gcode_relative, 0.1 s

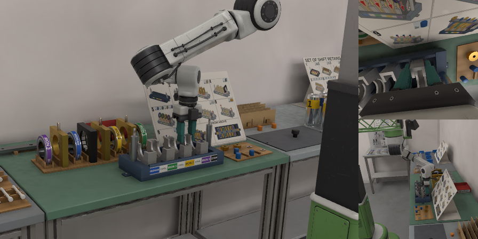R 570 63 75, 1 0 -100, 0 -100 0, 37. Base. Camera -753 1068 584, 78 -57 -26, -58 -81 5

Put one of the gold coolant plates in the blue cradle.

G91 G1 X0.4 Y-0.1 Z4.6 A0.0 B0.0 C0.0 S46.8
